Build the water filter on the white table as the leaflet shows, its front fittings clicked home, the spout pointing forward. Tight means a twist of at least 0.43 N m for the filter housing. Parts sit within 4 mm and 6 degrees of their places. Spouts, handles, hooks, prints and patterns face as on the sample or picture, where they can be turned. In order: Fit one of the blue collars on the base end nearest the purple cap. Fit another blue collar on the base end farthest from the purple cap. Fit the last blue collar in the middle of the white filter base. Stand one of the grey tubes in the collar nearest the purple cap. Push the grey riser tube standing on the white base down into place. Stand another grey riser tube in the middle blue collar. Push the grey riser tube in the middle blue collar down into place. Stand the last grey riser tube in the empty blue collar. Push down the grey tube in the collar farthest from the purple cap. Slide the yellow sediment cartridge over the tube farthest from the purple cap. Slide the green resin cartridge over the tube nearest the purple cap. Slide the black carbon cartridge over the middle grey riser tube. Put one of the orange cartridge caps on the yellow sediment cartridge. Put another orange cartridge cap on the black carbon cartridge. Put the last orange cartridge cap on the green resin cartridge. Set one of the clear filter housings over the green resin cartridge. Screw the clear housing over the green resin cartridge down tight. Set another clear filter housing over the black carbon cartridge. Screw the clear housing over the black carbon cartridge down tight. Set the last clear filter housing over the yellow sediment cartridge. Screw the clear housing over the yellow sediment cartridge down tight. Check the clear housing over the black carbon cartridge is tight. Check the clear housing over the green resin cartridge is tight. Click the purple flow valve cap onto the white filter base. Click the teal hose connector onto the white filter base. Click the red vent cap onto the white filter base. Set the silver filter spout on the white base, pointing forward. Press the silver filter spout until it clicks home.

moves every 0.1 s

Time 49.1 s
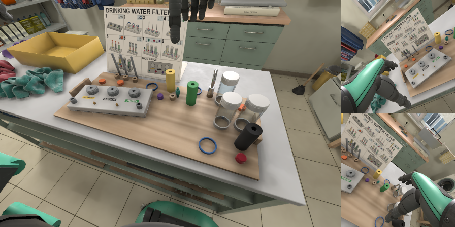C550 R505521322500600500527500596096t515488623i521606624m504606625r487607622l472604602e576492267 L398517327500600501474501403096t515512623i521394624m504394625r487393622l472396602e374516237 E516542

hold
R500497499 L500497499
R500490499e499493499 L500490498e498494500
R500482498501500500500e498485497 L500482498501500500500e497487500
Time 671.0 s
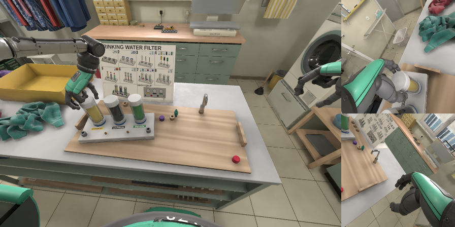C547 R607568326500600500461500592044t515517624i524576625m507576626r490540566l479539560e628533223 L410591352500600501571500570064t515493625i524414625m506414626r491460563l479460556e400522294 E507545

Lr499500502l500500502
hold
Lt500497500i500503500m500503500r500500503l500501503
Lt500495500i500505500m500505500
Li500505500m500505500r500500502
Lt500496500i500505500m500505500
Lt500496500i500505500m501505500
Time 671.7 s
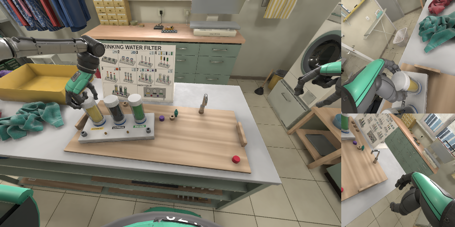C547 R607568326500600500461500592044t515517624i524576625m507576626r490540566l479539560e628533223 L410591352500600501571500570054t515488625i524420625m506420626r490460566l478461560e400522294 E507545

Lt500496500i500505500m501501500
Li499502500m500502499
Lt501488498i499505499m500506498r500499498l501499498
Lt501479497i499509499m500510497r500500497
Lt501478497i499510499m500511498l501499497
Lt501478497i499512499m500512498r500500497
Lt501478496r500500497l500500498
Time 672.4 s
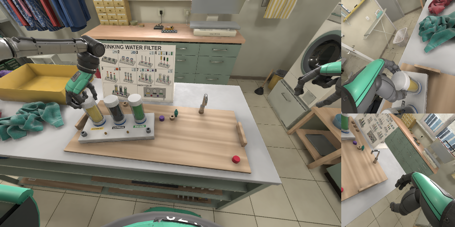C547 R607568326500600500461500592044t515517624i524576625m507576626r490540566l479539560e628533223 L410591352500600501571500570051t515486624i524421625m506420625r490460563l479460557e400522294 E507545

Lr500500497l500500498
Lr500500497l500500498
hold
Lt501483498i499509499m500509498l500500499
Lt500494500i500503500m500503500r500500501
Lt500501500i500499500m500499500l500500501
Lt500501500i500499500m500499500
Lt500501500i500498500m500498500
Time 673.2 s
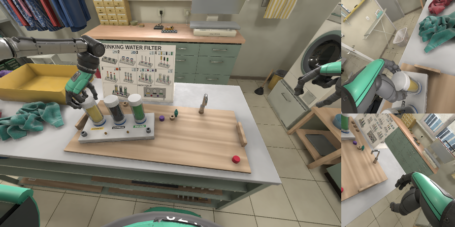C547 R607568326500600500461500592044t515517624i524576625m507576626r490540566l479539560e628533223 L410591352500600501571500570055t515489625i525419626m506418626r490460561l478460555e400522294 E507545

Lt500502500i500498500m500498500
Lt500505500i500494500m500494500r500500501l500500501
Li499495500r500500502l500500502
Lt500503500m500497500l501501503
Lr500500502
Lr500500502l501501502
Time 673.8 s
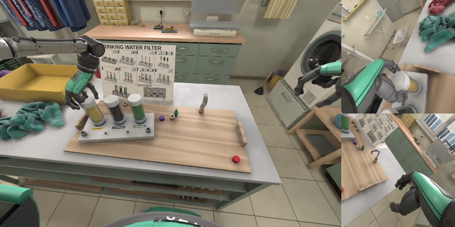C547 R607568326500600500461500592044t515517624i524576625m507576626r490540566l479539560e628533223 L410591352500600501571500570064t515493625i524414626m506414626r490460563l479461558e400522294 E507545

Lr500500502l500500502
Lt500498500i500502500m500503500r500500503
Lt500496500i500504500m500505500
Lt500496500m500505500
Lt500496500i500504500m500505500
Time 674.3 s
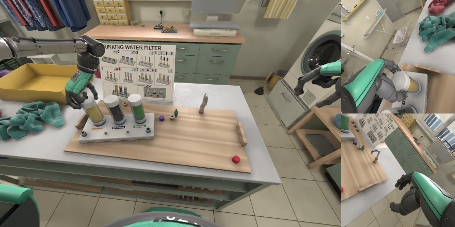C547 R607568326500600500461500592044t515517624i524576625m507576626r490540566l479539560e628533223 L410591352500600501571500570055t515489625i524419626m506419626r490460566l479461560e400522294 E507545

Lt500496500i500505500m500506500
Lt500496500m500501500
Lt500501500i500505500
Lt500493499i500503499m500504498r500500499l500500499
Lt501485498i499506499m500509498r500500497l501500497
Lt501477496i499510498m500512497
Lt501479497i499510499r500500497
Lt501478496i499512498m500513497r500500497l501500497
